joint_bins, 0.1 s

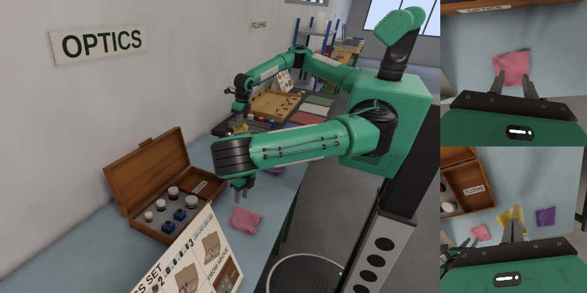R joints 101 24 -108 96 -83 76 -108, 595 -69 307, 3 -2 -100, -5 -100 1, 2. L joints 84 45 -121 118 -112 62 -115, 442 207 109, 0 0 -100, -26 -97 1, 39. Torso joints 777. Base. Camera 155 1039 829, 38 -79 -48, -88 -46 6

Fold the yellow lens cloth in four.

125 128 127 129 126 126 128 2 128 128 128 128 128 128 128 90 128 128 128 128
